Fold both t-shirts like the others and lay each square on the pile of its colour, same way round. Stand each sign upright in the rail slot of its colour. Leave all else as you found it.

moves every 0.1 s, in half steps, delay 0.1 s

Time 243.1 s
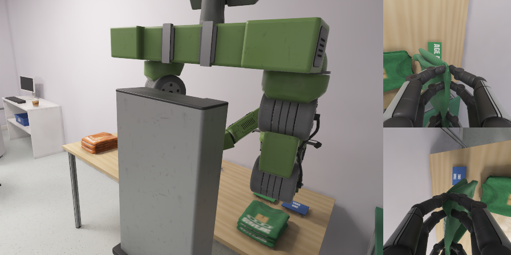C517 R630604494532585542448552432000t518496647i518510647m482513645r482495646e575588410 L604604514532585542552447567002t519508646i518490644m482490644r482510647e519579457

R506522502502500499500 L504522501
R504524501 L504524499502500499500
R502524499 L504524499
R502526499 L502526499
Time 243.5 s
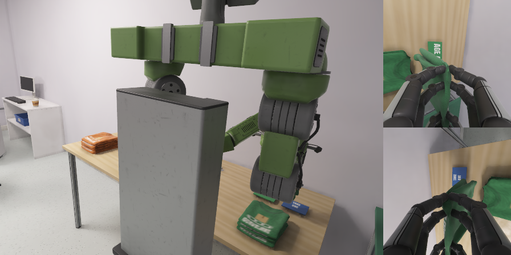C517 R632609495532585542449553433000t518496647i518510647m482513645r482495646e575590409 L606609515533585542551447567002t519508646i518490644m482490644r482510647e519580457

R502528499502502499500 L502528501501502498500
R501530498503502497500 L501530498502502499500
R499530496503500497500 L499530498
R497532495 L497532495503500497500
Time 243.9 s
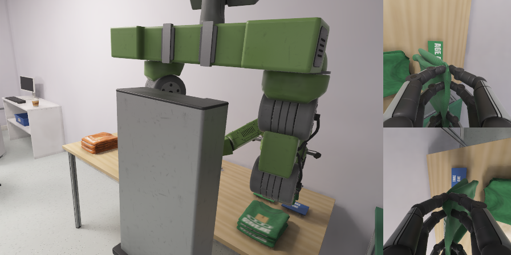C517 R633616495534584543449555434000t518496647i518510647m482513645r482495646e574592407 L607616515533584543551446566002t519508646i518490644m482490644r482510647e518583457

R497532495502500499500 L497534495503500497500
R496532493505500497500 L496532493503500497500
R495528490506500495500 L494526492505502497500
R488522484506500495500 L488522484506502495500
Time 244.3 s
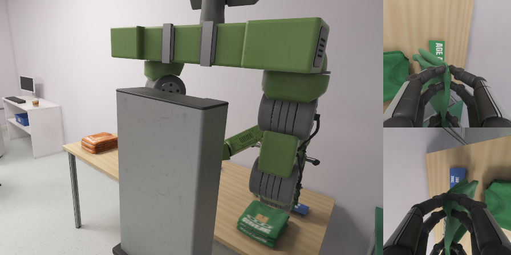C517 R632623494535582545450557435000t518496647i518510647m482513645r482495646e573596404 L607623514535582545550443565002t519508646i518490644m482490644r482510647e516587455

R482518478506500495500 L482518476506500495500
R474516469506500495500 L474516469506500495500
R470516462506500495500 L469514464506500495500
R468516459506500495500 L468516459506500495500
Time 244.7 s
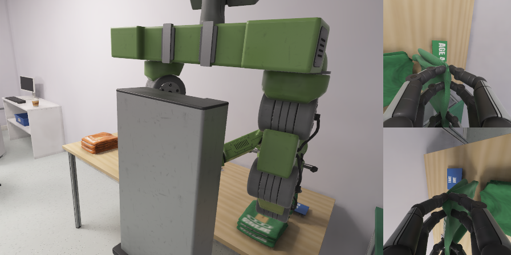C517 R629627489537579548452561437000t518496647i518510647m482513645r482494646e568599397 L603627509537580548549439563002t519508646i518490644m482490644r482510647e510591451

R468518459506500495500 L468520459507500496500
R468520459507500496500 L468522459507500496500
R468524459507500496500 L466524459506500495500
R467526457506502495500 L467524457506502495500
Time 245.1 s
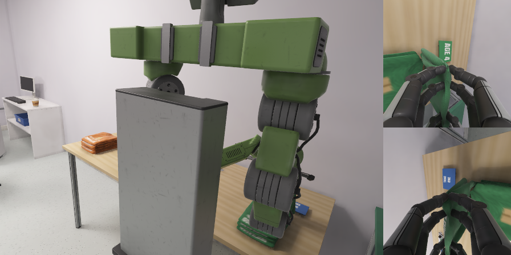C517 R622631480539576552454565440000t518496647i518510647m482513645r482494646e561603385 L596631500540576552546435560002t519508646i518491644m482491644r482510647e500596446

R465526456506502495500 L465526456506502495500r500464476
R465526456508500494500 L465526456508500494500
R467526457508500494500 L466528459508500494500
R468528459506500495500 L468530459507500496500
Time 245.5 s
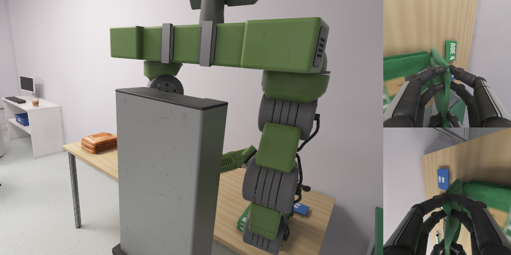C517 R615637471543572555456570443000t518496647i518510647m482512645r482494646e553604372 L589637491543572555544430557002t519508646i518491644m482491644r482510647e489599441

R472530462506500495500 L472530462506500495500
R473534465508500494500 L473534465506500495500
R473536465508500494500 L472534467506500493500
R472534467508500494500 L474534467508502494500
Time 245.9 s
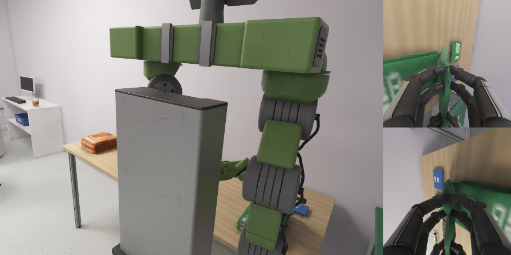C517 R610643463545568558459574446000t518496647i518510647m482512645r482494646e547603360 L584643484545568558541426554002t519508647i518491644m482491644r482510647e480601439

R474534467507500496500 L474534467507502496500
R477534470507500496500 L476534470506500495500
R479532473506500495500 L479534473506500495500
R481532473506500495500 L480532475506500495500
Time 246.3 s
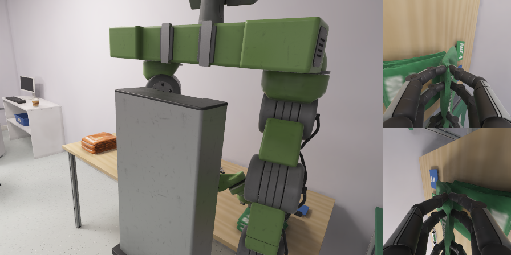C517 R605650457547563561461577450000t518496647i518510647m482512645r482494646e544602350 L579651477547563561539423550001t519508647i518491644m482491644r482510647e473603438

R482530476 L482530476
R483530478503500497500 L483530478503500497500
R485528481503500497500 L485528481m500531482
R485526481 L486526483502502499500i500531482
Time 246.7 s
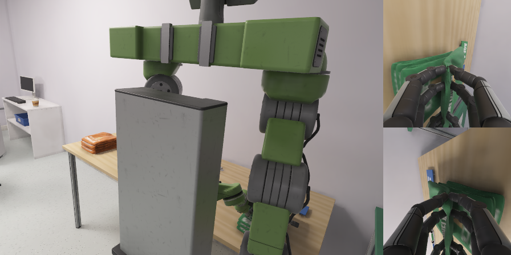C517 R601657452549560563463580452000t518496647i518510647m482512645r482494646e543600344 L575657472549560563536420548001t519508647i518491644m482491644r482510647e470604439

R486524483502500499500m500467481 L488524484502502499500
R489524486503500497500 L487522486502500499500
R489522486 L489522486502500499500
R491520489502500499500 L491520489502500499500
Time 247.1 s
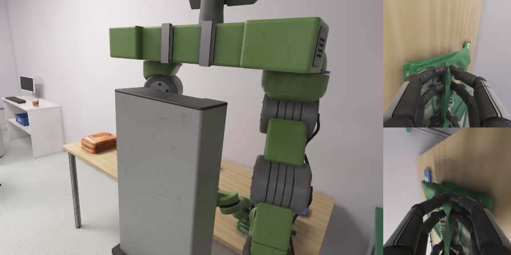C517 R599662449550558564465581454000t518496647i518510647m482511645r482493647e543600341 L573662469550559564536419546001t519508647i518491644m482491644r482510647e468605440

R491522487 L492518491
R494518492 L493514496
L496510499
Rr500537475
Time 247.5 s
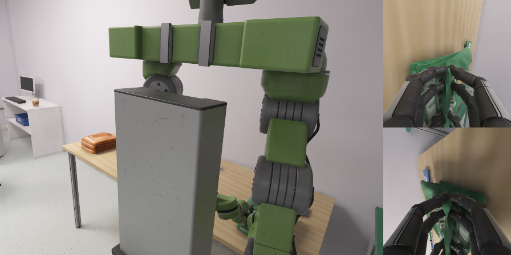C517 R597664448550557565465582455000t518495647i518509647m482510645r482492647e544599339 L572664467550557565535418545001t519509647i518492644m482492644r482511647e468605441

R501510496500500500500
L499506502500500500500
hold
hold
hold
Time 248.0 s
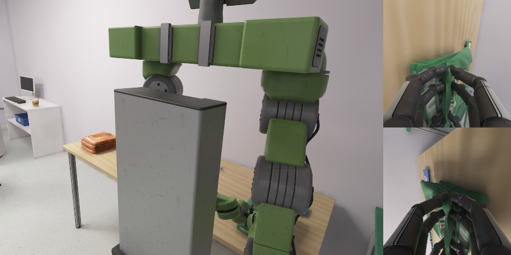C517 R597664448550557565465582455000t518495647i518510647m482510645r482492647e544599339 L572664467550558564535418545001t519509647i518492644m482492644r482511647e468605441

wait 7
R501506496 L498502501
R499500496498502499500 L498498499500502500500
R498498493498504499500 L498494499
R497496491500504500500 L496492499500504500500
R495496490500504500500 L497494497500506500500
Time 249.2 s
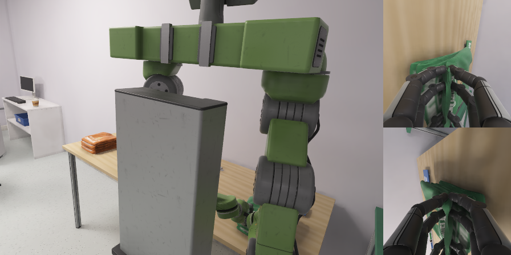C517 R597663447551557564464582455000t518495647i518510647m482510645r482492647e545599338 L572663467551558564536418545001t519509647i518491644m482492644r482510647e467605441

R493498489500506500500 L495498494500506500500
R491500489500508500500 L495500494502506501500
R493502489500506500500 L497500495502506501500
R495502490500506500500 L497500495500506500500
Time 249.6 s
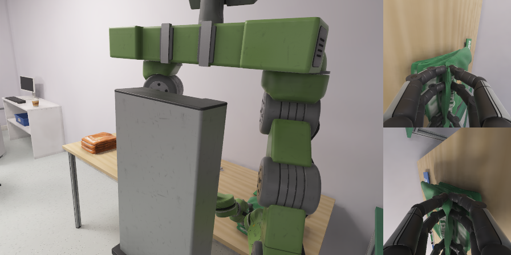C517 R596663445553557562462582457000t518495647i518510647m482510645r482493647e548599336 L571663466553558562538418544001t519509647i518491644m482492644r482510647e465605441

R494502492 L497502497
R495500494 L498502499500504500500
R499500498500502500500 L498502499
hold
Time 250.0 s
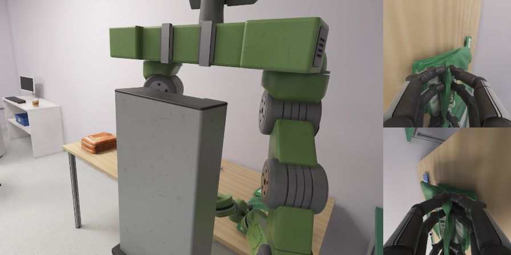C517 R595663443555558561461582458000t518495647i518510647m482511645r482493647e551598335 L571663466555558560539418542001t519509647i518491644m482492644r482510647e464604441

hold
hold
hold
hold
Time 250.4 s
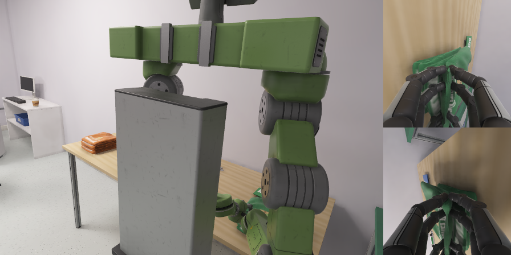C517 R595663443555558560461582458000t518495647i518510647m482511645r482493647e551598335 L570663466555558560539418542001t519509647i518492644m482492644r482510647e463604441

hold
hold
hold
hold
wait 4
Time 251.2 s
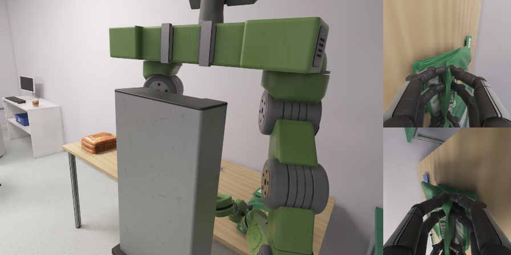C517 R595663443555557561461582458000t518495647i518510647m482511645r482493647e551598335 L570663466555558560539418542001t519509647i518491644m482492644r482511647e463604441

hold
hold
R501502502
hold
R500500500
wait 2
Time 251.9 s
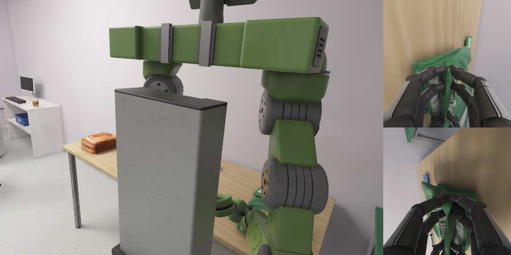C517 R595663443555557561461582458000t518495647i518510647m482511645r482493647e551598335 L570663466555558560539418542001t519509647i518491644m482492644r482511647e463604441

hold
Rt500525484i500465478m500471482r500534477 L500500500t499476486i500528484m500528484r500465478
Rt500509492i500482489m500486492r500517489 L500500500501498498500t499490493i500513494m500513493r500482489
R500498500501500498500t500486498i500507498m500508499r500491498 L500498500t499511499i500490501m500490501r500507498
Rt500477499i500521500m500519501r500477500 Lt499521500i500478503m500479503r500519500
R500498500501498498500t500474501i500525501m500521502r500475501 L500496500t500522500i500476503m500476503r500522500
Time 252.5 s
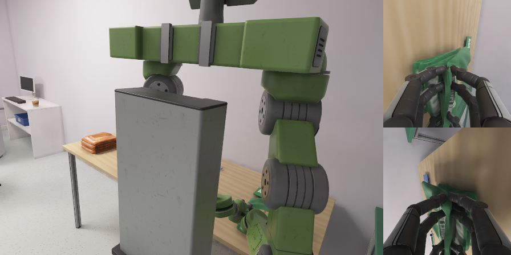C517 R595663443555557561461582458005t518489645i518510644m482513644r482489645e551598335 L570663465555557561538418543010t518514646i518489644m482489644r482513646e464604442

R498498499t500484501i500518502m500522503 L498498499502500501500t500514500i500477502m500477502
R499502498t500495500i500512501m500520502r500493500 Lt500504500i500480501m500481501r500507500
R501504498500500500500i500510502m500518502r500499500 L498506499502500499500t500499500i500483501m500483500r500501500
R499504496m500516502r500501500 L494506498501498498500r500498500
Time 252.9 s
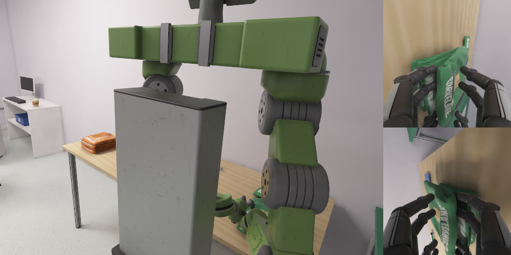C517 R595661443555556562462583458044t518469646i518529646m482527645r482468646e551598334 L570661465555556561538417542045t518532646i518471646m482471646r482532646e464604442

R494504492i500506501m500515502 L491506495500498500500i500488501m500487501
R489504486500498500500 L485506487m500490501r500499500
R485504481r500501500 L480506482i500491501
R482502478i500498500 L477504479500498500500m500492501
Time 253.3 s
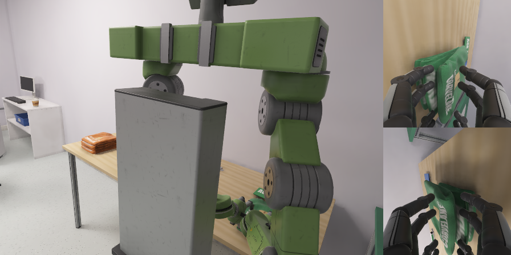C517 R593662441555556562462583458050t518469646i518535647m482534646r482469646e553597332 L568661463555556562537417542049t518531646i518466646m482466646r482531646e463604443

R480498477i500496499m500499500 L478502477i500494501m500495501
R481498480498498499500m500491499 L480498477i500504500m500502501
R482498482i500497500m500489499 L481498480500498500500i500509500m500508500
R484494485 L484494483498498501500i500509500m500509500
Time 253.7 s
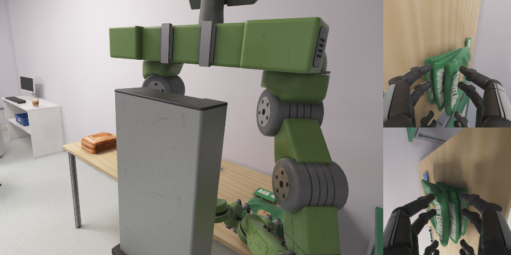C517 R589662436554557562463582457046t518469646i518532646m482536647r482469646e560594328 L564661458555556562537417542053t518531646i518462647m482461647r482531646e461604445

R486490485498498501500m500496500 L488490484497498503500
R489488486495498503500 L487488486496498505500
R490486491494498505500 L489486488496500505500
R490484493 L488484490495500503500
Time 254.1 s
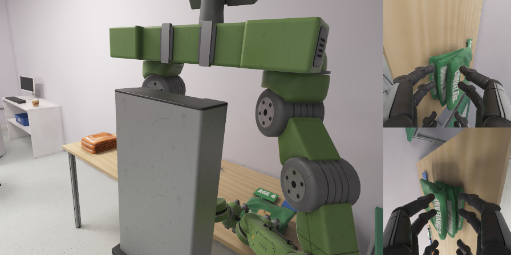C517 R586660433553559561462581455045t518469646i518530647m482531646r482470646e567592326 L561659455552559562538419545046t518531646i518469647m482469647r482531646e461603447

R490482493497500503500 L490484491495498503500
R492484493 L492484493
R493488494498500501500 L493488494
R497494497 L497492497499500502500
